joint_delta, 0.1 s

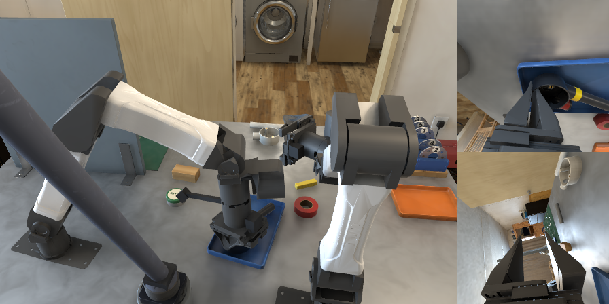R joints 6 -2 150 -47 40 -98, 450 -156 978, 54 83 -12, -7 -10 -99, 45. L joints 77 31 87 56 83 -34, 150 -76 842, -10 -12 -99, 93 -37 -4, 4. Camera -320 -231 1445, 78 24 -58, 28 -96 -3

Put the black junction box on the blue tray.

L500500502498500500512
